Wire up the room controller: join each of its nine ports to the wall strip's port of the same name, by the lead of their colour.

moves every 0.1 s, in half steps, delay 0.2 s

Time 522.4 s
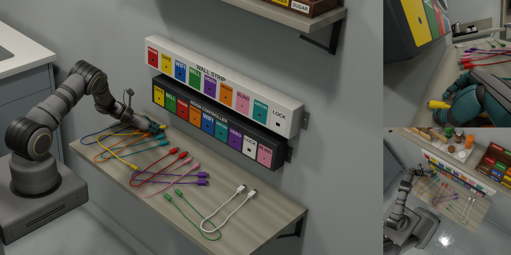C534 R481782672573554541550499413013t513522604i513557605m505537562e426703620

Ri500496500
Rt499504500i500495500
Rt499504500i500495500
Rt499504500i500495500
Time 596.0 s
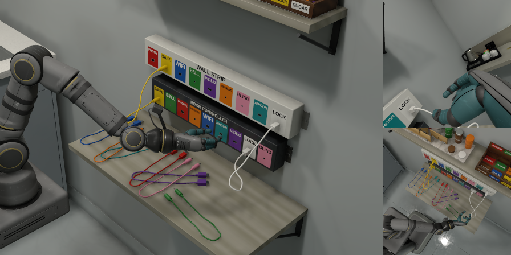C534 R522706551572515568569500428016t513520604i513559605m505537563e406662559

hold
hold
R501506504500500502500
R498520511500498510500
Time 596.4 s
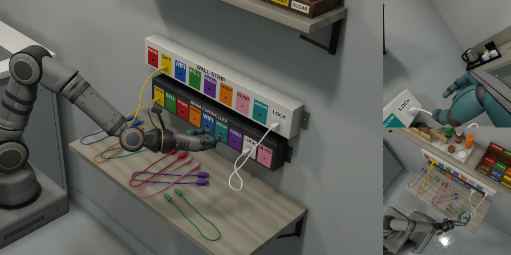C534 R522705550572514568569500428016t513520604i513559605m505537563e406662559

R495544524502494520500
R490572537503492532500
R482600547502490545500
R471622552498492554500
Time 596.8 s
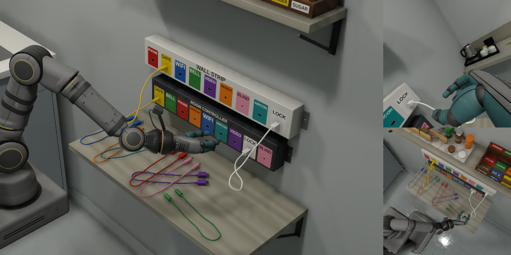C534 R521710553569519570570506429016t513520604i513559605m505537563e406662559

R458638548493496561500
R446646541488500564500
R437646528479506564500
R432638515472510558500
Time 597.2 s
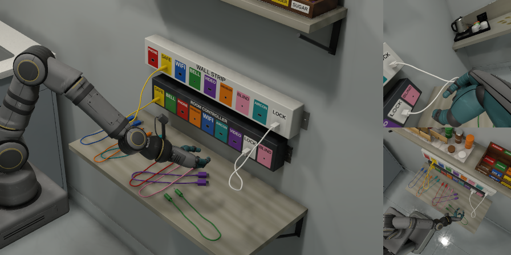C534 R515733561556541572567528431016t513520604i513559605m505537563e407663561

R435622504463512545500
R444600496457512530500e516508509
R460574497456508514500e516508507
R479546505458502495500e516508507
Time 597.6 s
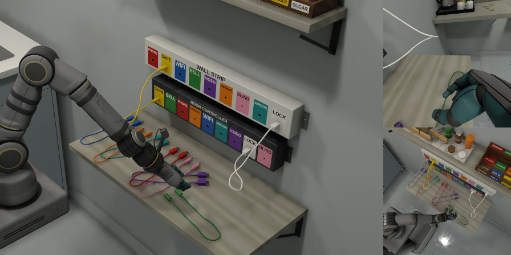C534 R503758563542569559552535422016t513520604i513559605m505537563e410664563

R495524524467494479500e517510511
R506506546477486468500e515510511
R513490569489480461500e512510510
R511482586501474461500e512508508
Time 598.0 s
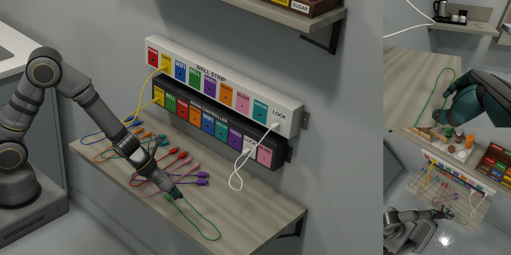C534 R499766564546579540552513416016t513520604i513559605m505537563e413666564

R506476599512470462500e510508506
R498476601519466467500e509506504
R491478596523468472500e509506504
R486482583522472479500e507504503
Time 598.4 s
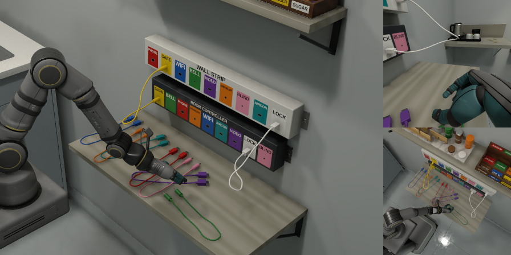C534 R501763580556567549566500425016t513520604i513559605m505537563e415667566

R486484565519478485500e505504503
R491490541513484493500
R494494520
hold
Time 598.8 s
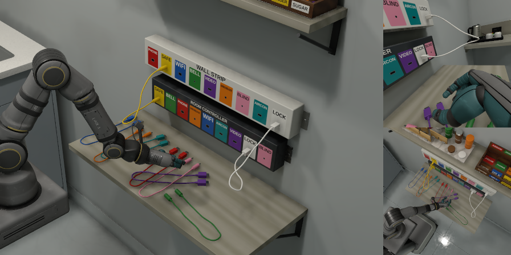C534 R498759594554553565577500437016t513520604i513559605m505537563e416668566

hold
hold
R502512502t500502500i500499500
R505524503t500504499i500497499m500499499
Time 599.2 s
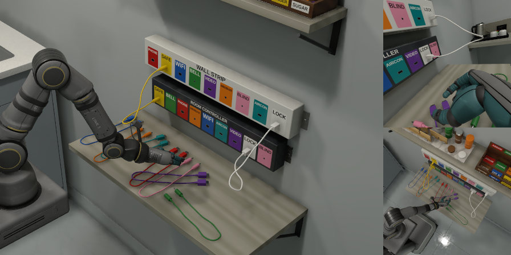C534 R498758596552552568579500439016t513520604i513559605m505537563e416668566

R510542510t501514497i502487497m500500497
R514552515500500498500t500502500i500498500m500500499
R519560522t501510498i501491498m500500498
R522558526t499493502i498506502m500500501
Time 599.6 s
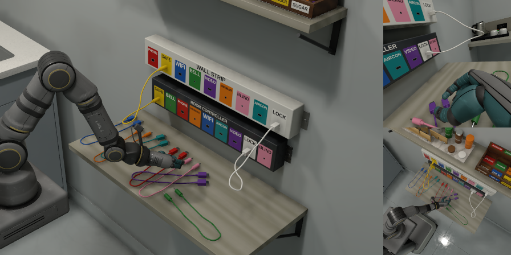C534 R499763597553552568579500439005t514527603i514552604m505537561e419671568

R520544526t499494501
R517528523
R511514514500502500500
Ri500501500
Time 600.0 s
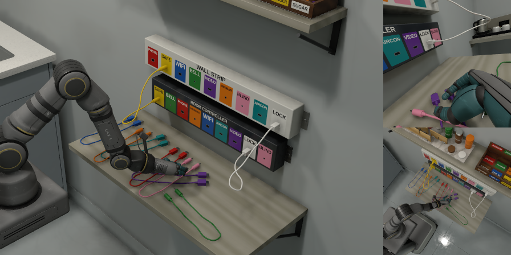C534 R502773601553551568579500439010t513524604i513555605m505537562e427679572

hold
hold
hold
R508500508
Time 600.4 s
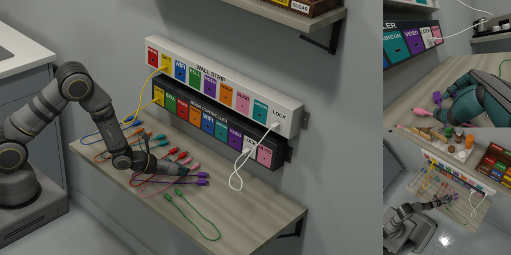C534 R503774603553551567578500438012t513522604i513556605m505537562e428681573

R515502519498502502500
R526508535497504505500
R533514548495506505500
R536524551495506505500
